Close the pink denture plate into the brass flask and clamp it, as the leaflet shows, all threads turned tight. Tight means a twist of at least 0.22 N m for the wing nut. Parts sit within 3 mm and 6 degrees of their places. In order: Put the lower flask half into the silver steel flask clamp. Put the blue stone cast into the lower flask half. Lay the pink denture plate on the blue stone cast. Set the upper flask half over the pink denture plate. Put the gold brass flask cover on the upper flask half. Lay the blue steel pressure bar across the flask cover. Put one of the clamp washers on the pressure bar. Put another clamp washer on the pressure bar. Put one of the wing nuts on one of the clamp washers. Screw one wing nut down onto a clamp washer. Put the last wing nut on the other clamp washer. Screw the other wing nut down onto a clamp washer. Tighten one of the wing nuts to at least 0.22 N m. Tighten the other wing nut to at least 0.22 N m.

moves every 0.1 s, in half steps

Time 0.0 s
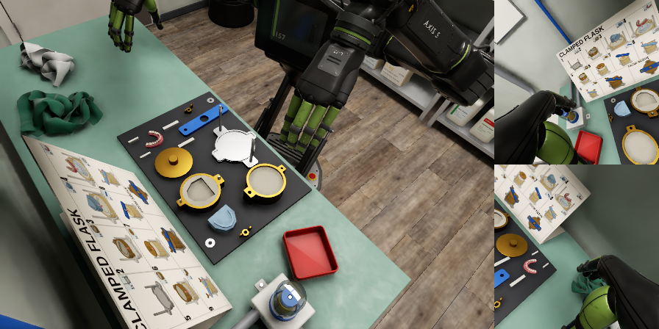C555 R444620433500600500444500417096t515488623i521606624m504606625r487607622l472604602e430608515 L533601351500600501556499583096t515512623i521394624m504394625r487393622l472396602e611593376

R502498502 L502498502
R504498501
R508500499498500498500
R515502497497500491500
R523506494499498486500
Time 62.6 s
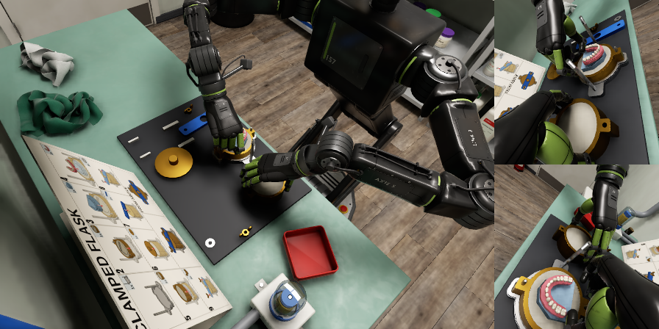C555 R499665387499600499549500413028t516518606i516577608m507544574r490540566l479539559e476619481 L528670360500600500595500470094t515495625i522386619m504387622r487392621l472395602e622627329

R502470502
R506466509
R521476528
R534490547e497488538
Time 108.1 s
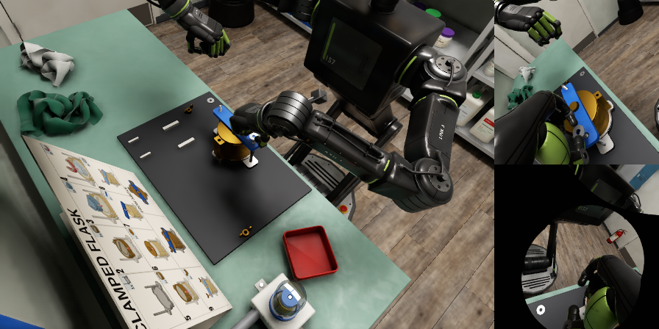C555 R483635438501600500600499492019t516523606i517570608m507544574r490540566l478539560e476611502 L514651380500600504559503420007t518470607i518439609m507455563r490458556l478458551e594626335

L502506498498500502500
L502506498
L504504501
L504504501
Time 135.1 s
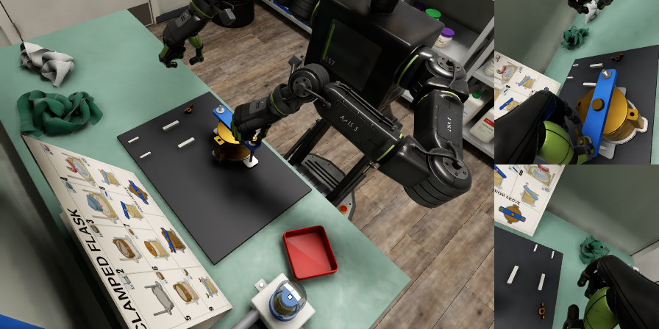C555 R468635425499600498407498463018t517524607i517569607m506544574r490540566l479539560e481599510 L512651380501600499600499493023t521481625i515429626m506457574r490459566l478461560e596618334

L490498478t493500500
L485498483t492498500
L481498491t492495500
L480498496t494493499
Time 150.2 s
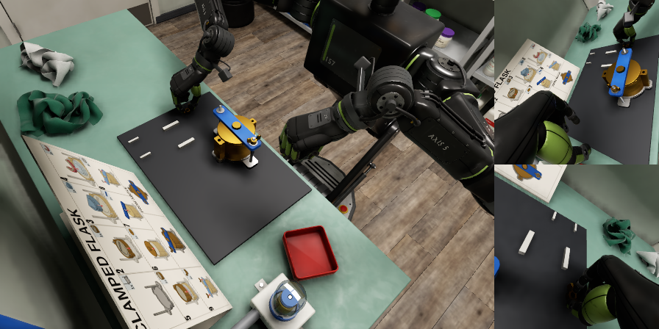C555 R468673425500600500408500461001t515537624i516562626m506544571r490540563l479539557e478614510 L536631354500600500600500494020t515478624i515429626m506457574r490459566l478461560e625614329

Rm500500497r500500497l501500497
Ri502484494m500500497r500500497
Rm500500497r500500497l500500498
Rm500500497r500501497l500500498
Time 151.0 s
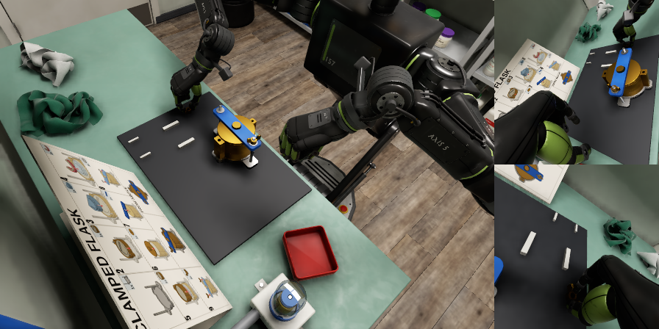C555 R468671425501600500408501460001t515536624i516561625m507544564r490541557l479540552e478613510 L536631354500600500600500494020t515478624i515429626m506457574r490459566l478461560e625614329

R521452485500488500500t501508498i501492498l500501499
R535446474500478500500t501507498i501493498m500501500r499502500e500472486
R547434464500470500500m500500501l500501500e502464480
R556426459500464500500m500500502r500501501
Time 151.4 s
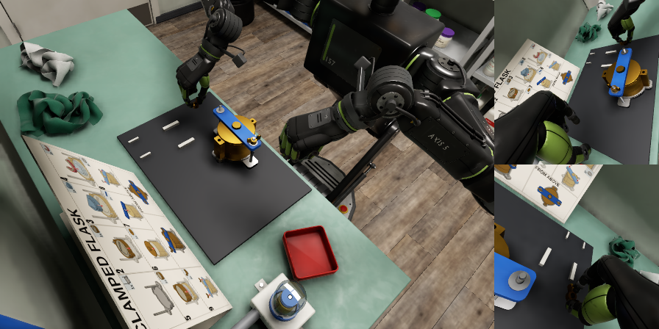C555 R476659418501600500417501444002t515536624i515561626m507545564r490542557l478541552e478608508 L536631354500600500600500494020t515478624i515429626m506457574r490459566l478461560e625614329

R560422458500462500500l501500501
R558424458500462500500
R556436457500464498500
R551452462498466498500
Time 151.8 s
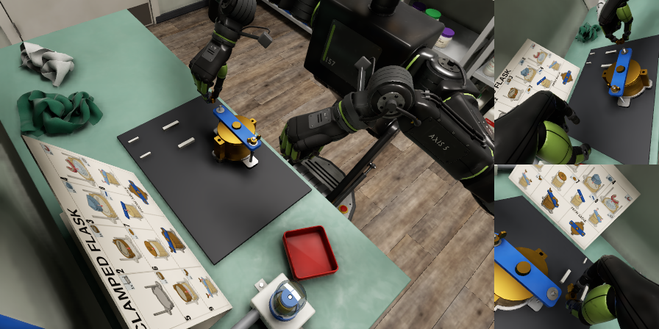C555 R489644409501600501436501423002t515536624i515562626m507545565r490543557l479541552e479601501 L536631354500600500600500494020t515478624i515429626m506457574r490459566l478461560e625614329

R537478472498476500500
R523502486500486500500e500492486
R511506496e499498496
Re498504500
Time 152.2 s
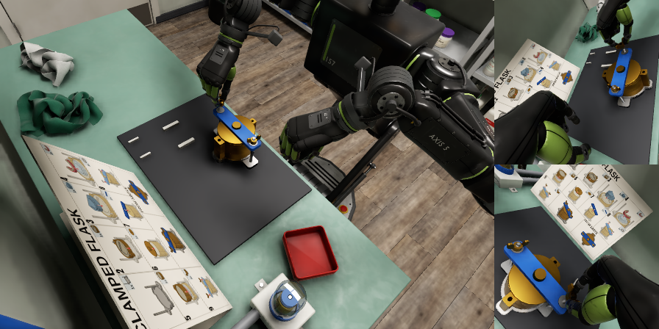C555 R493643406501600501443501417002t515536624i515562626m507545565r490543558l479541552e479599497 L536631354500600500600500494020t515478624i515429626m506457574r490459566l478461560e625614329

hold
R500498502498500500500
hold
hold
hold
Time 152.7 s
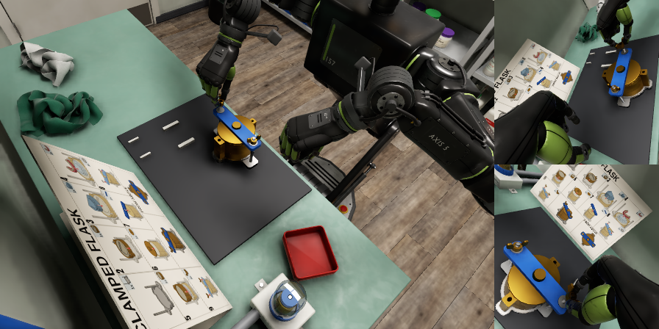C555 R493643406501600500443501418002t515536624i515562626m507545565r490543558l479541552e478600498 L536631354500600500600500494020t515478624i515429626m506457574r490459566l478461560e625614329

R502504502
R502508502500500502500
R500508502
R500506502
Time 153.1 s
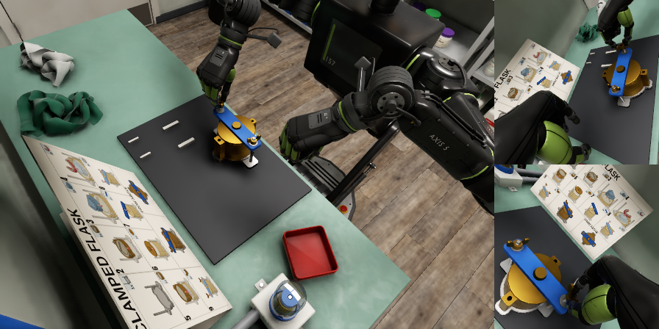C555 R493645406500600500443500418002t515536624i515562626m507545565r490543558l479541552e478600498 L536631354500600500600500494020t515478624i515429626m506457574r490459566l478461560e625614329

R502504502
R502502502
R502504502
R502506502
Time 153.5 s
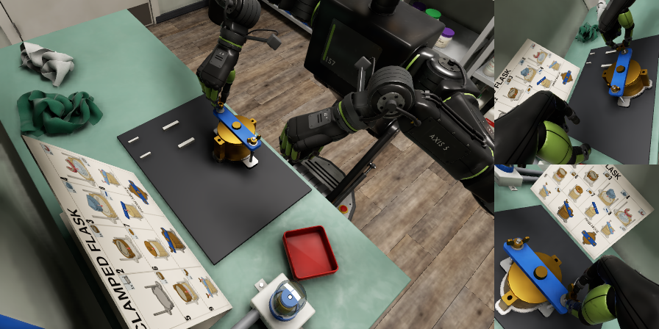C555 R493646406500600500444500417002t515536624i515562626m507545565r490543558l479541552e478601498 L536631354500600500600500494020t515478624i515429626m506457574r490459566l478461560e625614329

R502508502
R502512502t502508498i501491498
R500498502500500500500t502510497i502489497m500500499r500500499
Rt502511497i502488497l500500499
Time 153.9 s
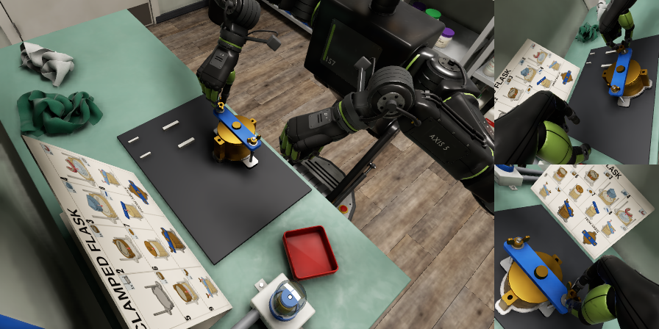C555 R493646406500600500444500417002t516537624i515561626m507545564r490542557l479541552e478602498 L536631354500600500600500494020t515478624i515429626m506457574r490459566l478461560e625614329

R502496502
Rm500500499r500501499l500501499
hold
hold
Rt501507498i501492498r500500499
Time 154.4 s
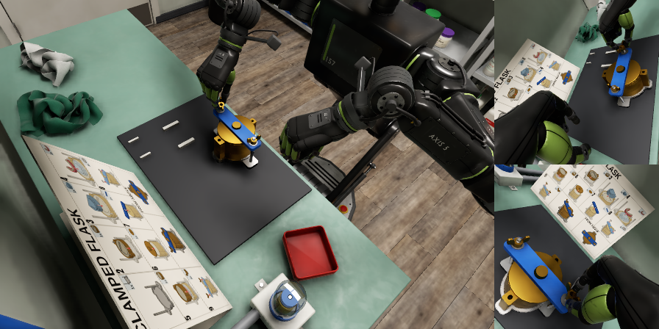C555 R493646406500600500444500417001t516536625i516561626m507545563r490543556l478542551e478601498 L536631354500600500600500494020t515478624i515429626m506457574r490459566l478461560e625614329

R502498502i501493498r500499500
R502500502502500500500m500500501r500499501l500499501
R502502502
R502504502
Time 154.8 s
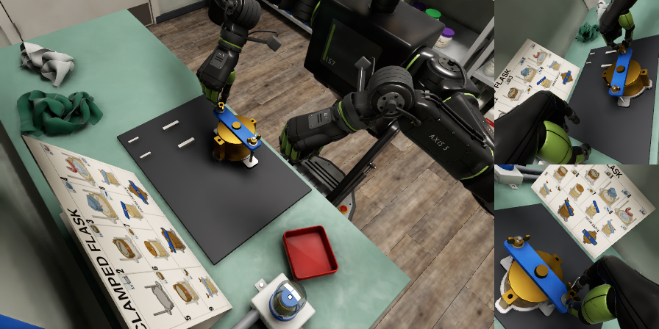C555 R493647406500600501443500417002t516536625i516561626m507545564r490542557l478541552e478601498 L536631354500600500600500494020t515478624i515429626m506457574r490459566l478461560e625614329

R502506502
R502506502
R502504500m500500501l501500501
Rt501509497i501491497l501500500
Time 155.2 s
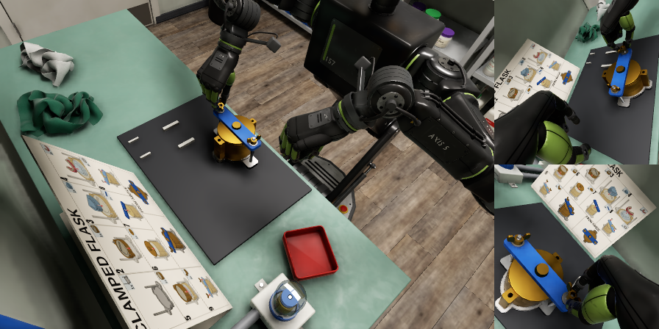C555 R493648406500600501443500418002t516536625i516561626m507545564r490542557l478541552e478602498 L536631354500600500600500494020t515478624i515429626m506457574r490459566l478461560e625614329

Rt502511496i502489496m500500499r500501499
Rt502512495i502488496l500501499
Rt502511496i502490497
Rt501504499i500497499m500500501l500500501
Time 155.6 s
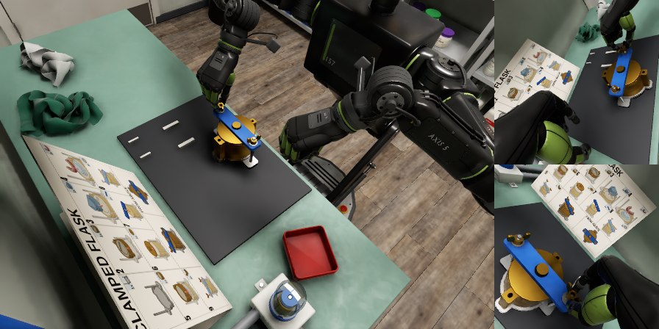C555 R492648406500600501443500418002t515536624i516561625m507545563r490543557l478542551e478602498 L536631354500600500600500494020t515478624i515429626m506457574r490459566l478461560e625614329

R504500501t500499500i499501500r500499501l500499501
Rt500497500i499503500
Rt500495500i499505500
Rt501486500i500512500m500498503r500498503l501499502
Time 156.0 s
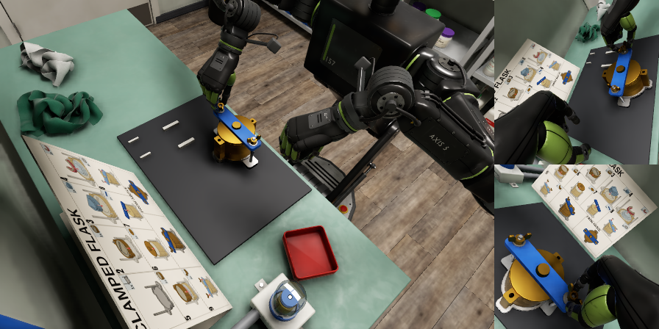C555 R493648406500600501444501417008t515532624i515565626m507545565r490542558l478541552e478602498 L536631354500600500600500494020t515478624i515429626m506457574r490459566l478461560e625614329

Rt500488500i500509500m499499505r500497503l501498503
Rt500492500i500504500m499500505r500499506l501498503
Rt500498500m499500506l501498503
Rm500500505l500500502
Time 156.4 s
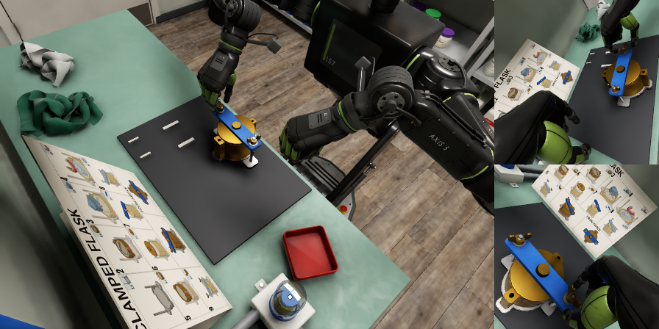C555 R493648406500600501444501417021t515522624i515572626m506543571r490540563l479538556e478602498 L536631354500600500600500494020t515478624i515429626m506457574r490459566l478461560e625614329

R502498500r500500502l500500502
R504500487r500500502
R505504470l500500502
R502504468m500500501
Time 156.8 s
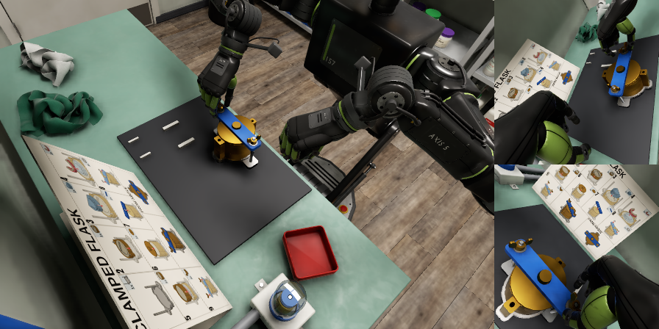C555 R493649402500600501444501417021t515522624i515572626m506543574r490540565l479538558e478602494 L536631354500600500600500494020t515478624i515429626m506457574r490459566l478461560e625614329

R499502473
R496498479
R493496482
R488496488
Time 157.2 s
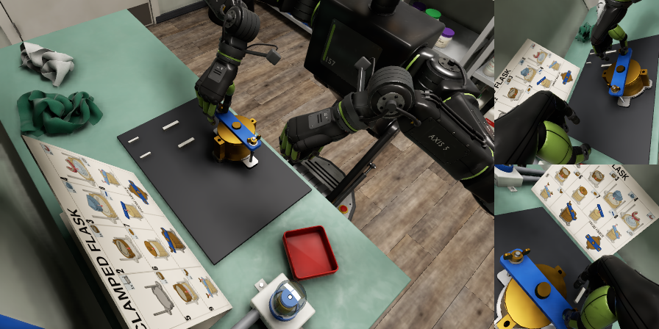C555 R492649397500600501444501417022t515520624i515572626m506543574r490540566l478539559e478602489 L536631354500600500600500494020t515478624i515429626m506457574r490459566l478461560e625614329

R483498491t500501500
R480500496
R477500502t499505500
R478498508
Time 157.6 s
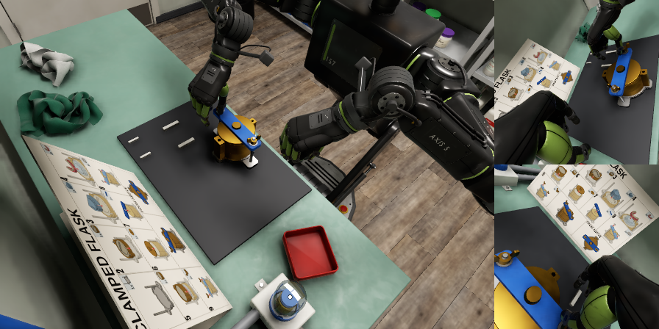C555 R488649396500600501443501418022t518520625i515572626m506543574r490540566l478539559e477603489 L537631354500600500600500494020t515478624i515429626m506457574r490459566l478461560e625614329

R481498515t497505499
R486498520t496505499
R492500523t494503499
R495500526
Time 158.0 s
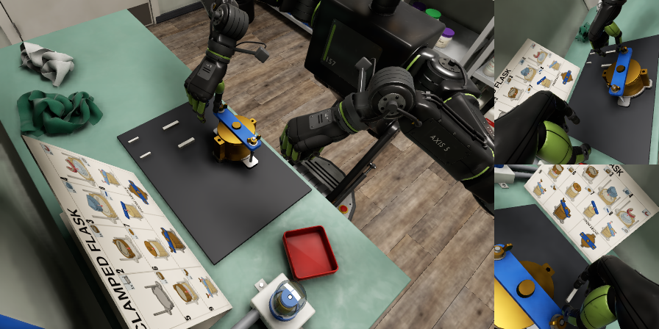C555 R486649399500600500443500418016t519527624i515572626m506543574r490540566l478539559e477604493 L537631354500600500600500494020t515478624i515429626m506457574r490459566l478461560e625614329

R501500527t492499500e502494523
R508500526t492496500e502494521
R514500525t493494501
R519502518t495492501
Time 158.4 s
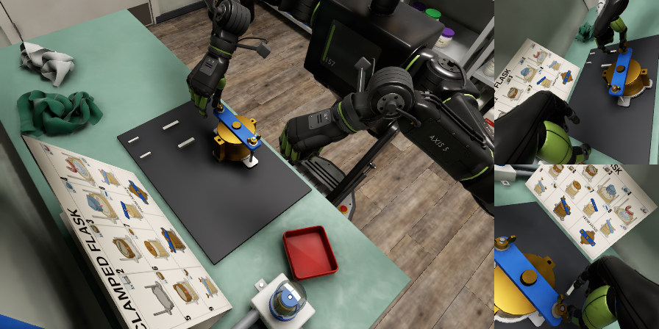C555 R487649403500600501443500418014t511529623i515572626m506543574r490540566l478539559e478603496 L536631354500600500600500494020t515478624i515429626m506457574r490459566l478461560e625614329

R525500510t499491501
R526500501t502492501
R523500494t504493501
R521500487t505495501
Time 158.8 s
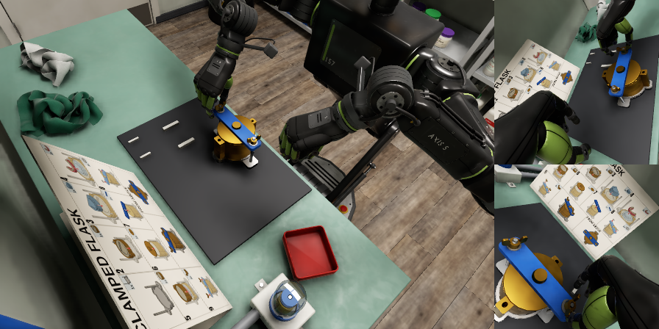C555 R491649403500600501443500418022t509521624i515572626m506543574r490540566l478539559e478603495 L536631354500600500600500494020t515478624i515429626m506457574r490459566l478461560e625614329

R515498482t506497500
R507498481t507500500
R504498478t508502500
R498498479t508505500
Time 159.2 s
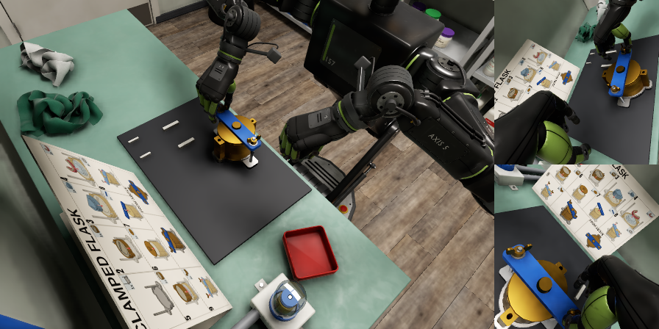C555 R493650399500600501444501417027t514515625i515572626m506543574r490540566l478539559e478602491 L536631355500600500600500494020t515478624i515429626m506457574r490459566l478461560e625614329

R489496482t507507500
R484496487t504509500
R481498493t502510499
R480498500t499509499
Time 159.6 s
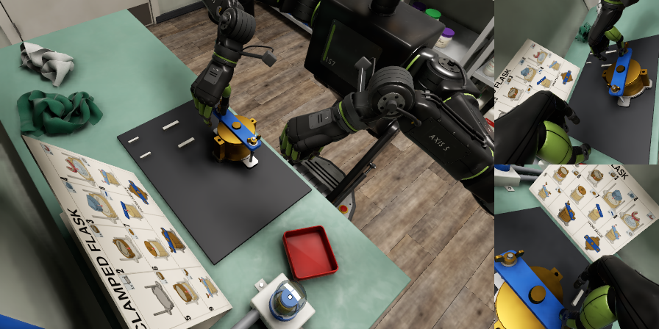C555 R489650396500600501444501417022t520521625i515572626m506543574r490540566l478539559e478603489 L537631354500600500600500494020t515478624i515429626m506457574r490459566l478461560e625614329

R479498506t498507499
R481498513t496505499
R487498518t495504499
R490498521t494503499
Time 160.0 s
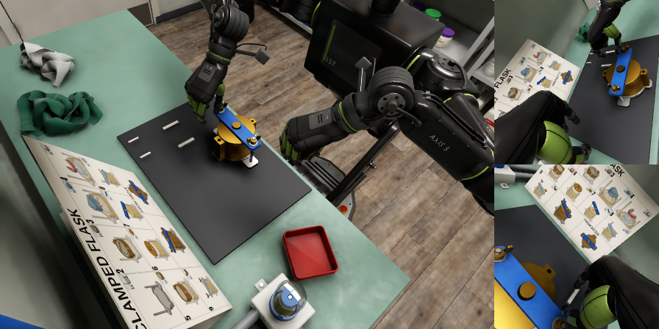C555 R486649398500600500443500418016t520526624i515572626m506543574r490540566l478539559e477604491 L537631354500600500600500494020t515478624i515429626m506457574r490459566l478461560e625614329

R493500525t493501500
R501500527t493499500
R508500526t492496501
R514502523t492494501e501494514
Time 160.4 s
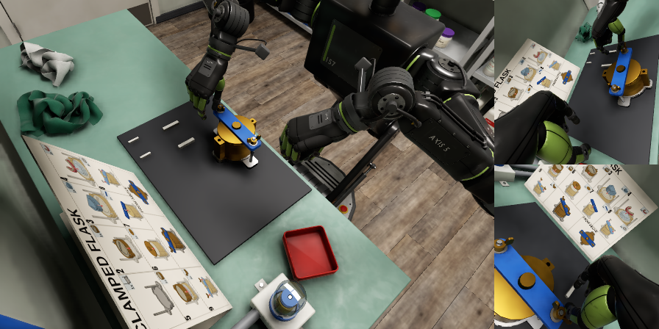C555 R486649402500600500443500418012t515531623i515572626m506543574r490540566l478539559e477604495 L536631354500600500600500494020t515478624i515429626m506457574r490459566l478461560e625614329

R519502520t494491501
R522502512t497490501
R526500505t500490501
R525498494t502492501
